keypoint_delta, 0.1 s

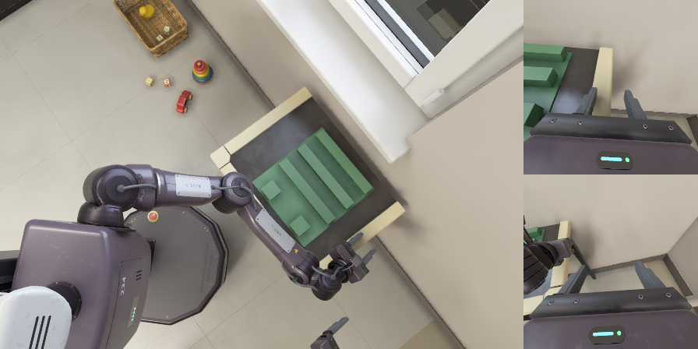R 240 1067 -275, 71 58 39, 48 0 -88, 90. L 309 1166 -31, 67 55 50, 60 0 -80, 50. Base. Camera 1193, 0 99 16, 100 0 0

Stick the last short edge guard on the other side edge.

R500500500500500499500500499 L501504498500501501500501501 B500500500
